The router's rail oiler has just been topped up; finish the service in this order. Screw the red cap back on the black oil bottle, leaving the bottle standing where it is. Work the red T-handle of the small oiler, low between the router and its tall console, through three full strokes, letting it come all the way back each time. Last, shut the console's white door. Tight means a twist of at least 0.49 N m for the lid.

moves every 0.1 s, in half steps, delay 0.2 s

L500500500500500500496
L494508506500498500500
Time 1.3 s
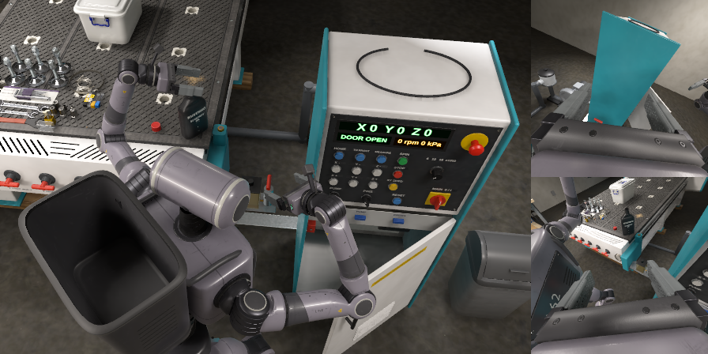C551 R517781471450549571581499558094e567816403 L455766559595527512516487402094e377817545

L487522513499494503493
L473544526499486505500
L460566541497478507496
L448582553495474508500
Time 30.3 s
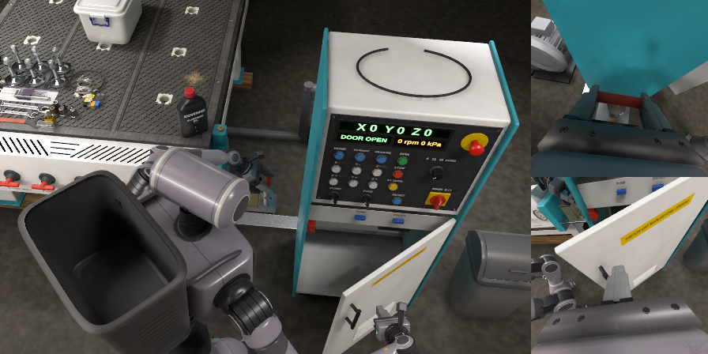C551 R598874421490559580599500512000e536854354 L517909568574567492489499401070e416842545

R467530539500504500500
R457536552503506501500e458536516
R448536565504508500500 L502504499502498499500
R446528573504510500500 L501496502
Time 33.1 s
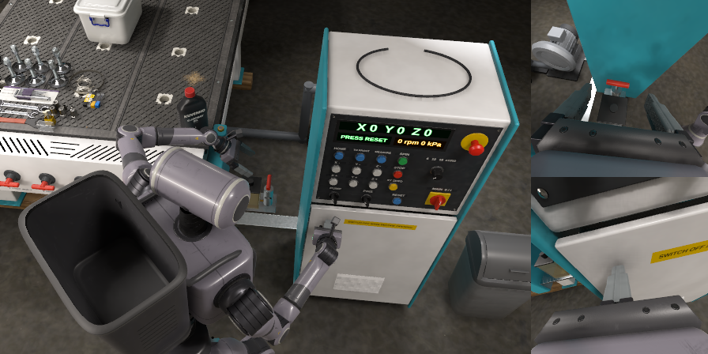C551 R566884508516547587598499482000e513871405 L496880570574567493490500400094e390822550

R498500482501500502510
R497498464501500502540e485510476
R497492448500500500540
R494486440500500500540
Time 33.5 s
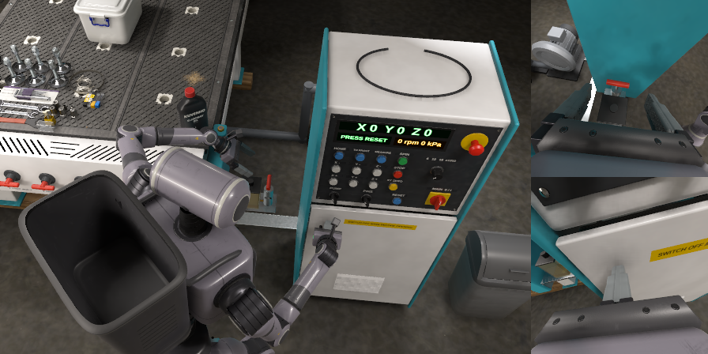C551 R566884506515547587598500482000e513871404 L496880570574567493490500400094e390822550

R495482435500502500540 L500498500
R494478436500500500540
R495480447500500500540
R497484457500500500529
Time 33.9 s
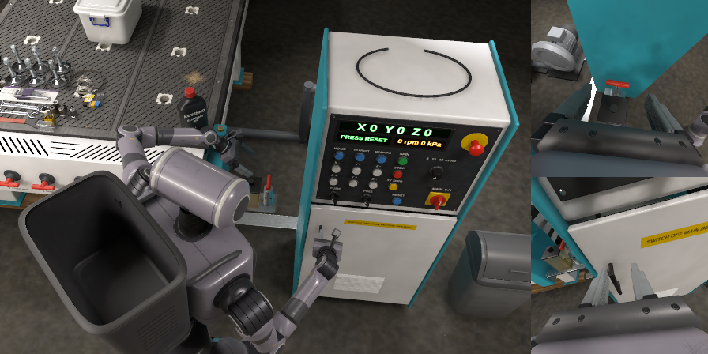C551 R564881493516547587598500482054e509874395 L496880570574567493490500400094e390822550

R497492476
hold
hold
hold
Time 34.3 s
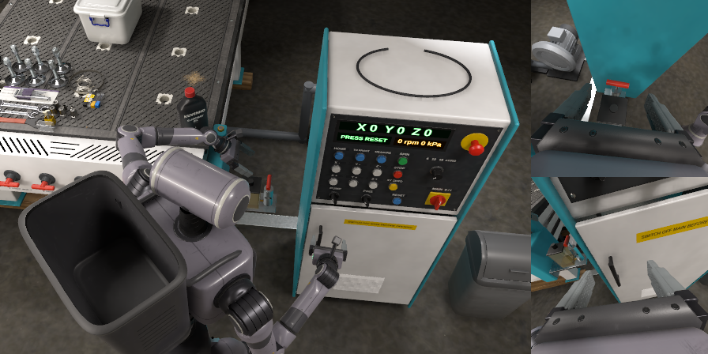C551 R564878486516547587598500482094e508874387 L496880570574567493490500400094e390822550

hold
hold
hold
hold
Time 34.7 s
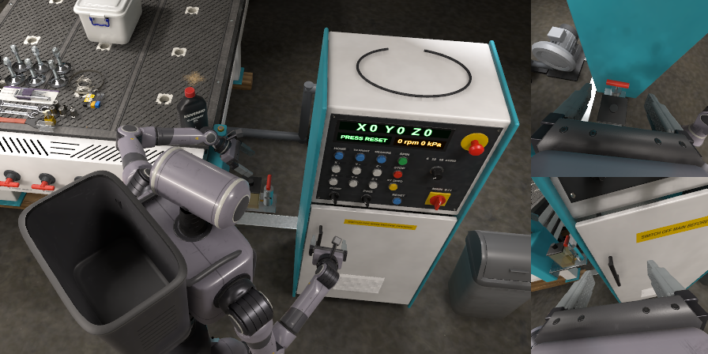C551 R564878486516547587598500482094e508874387 L496880570574567493490500400094e390822550

hold
hold
hold
hold
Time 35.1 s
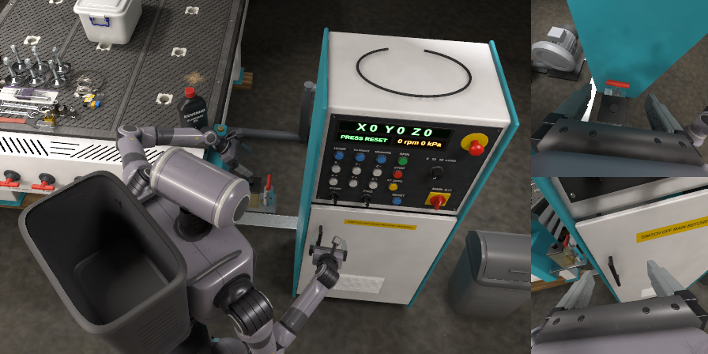C551 R564878486516547587598500482094e508874387 L496880570574567493490500400094e390822550

done
